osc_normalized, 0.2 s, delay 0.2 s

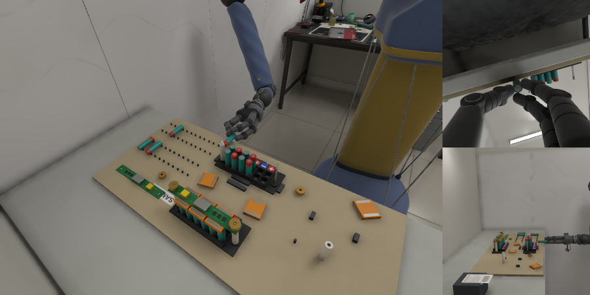R 586 -585 27, 100 -6 0, 5 95 32, 3, tips 0 -14 176, 15 17 179, -15 4 175. Base. Camera 1147 -312 529, -64 -37 -67, -46 88 -5

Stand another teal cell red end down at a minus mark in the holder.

[0.015, 0.011, 0.061, -0.034, 0.035, 0.007, 1.00, 0.000, 0.000, 0.000, 0.000, 0.000, 0.000, 0.000, 0.000, 0.000, 0.000, 0.000, 0.000]
